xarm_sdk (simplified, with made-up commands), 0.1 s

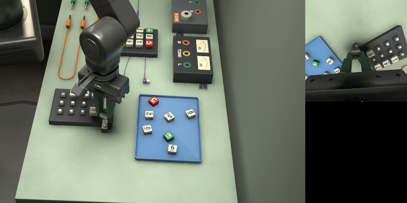R 292 -400 77, 0 0 -100, -75 67 0, 20. Camera 167 -1155 954, 21 64 -74, 97 -26 5
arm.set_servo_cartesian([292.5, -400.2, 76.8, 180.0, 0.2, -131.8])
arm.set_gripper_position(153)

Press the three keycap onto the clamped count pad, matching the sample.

arm.set_servo_cartesian([254.3, -372.1, 74.4, 179.8, -0.1, -119.2])
arm.set_gripper_position(0)
